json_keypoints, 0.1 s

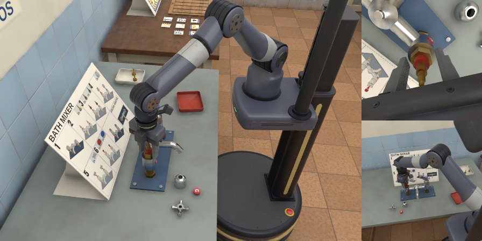R 513 378 948, 0 0 -100, -83 56 0, 45. Base. Camera 430 1111 1732, -2 -75 -66, -100 1 2
{"arm": {"points": [513.0, 378.6, 1067.9, 540.0, 360.4, 947.9, 486.3, 396.4, 947.8]}, "base": [0.0, 0.0, 0.000]}

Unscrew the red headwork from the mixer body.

{"arm": {"points": [512.9, 378.0, 1067.7, 524.3, 369.8, 947.7, 502.3, 386.0, 947.7]}}
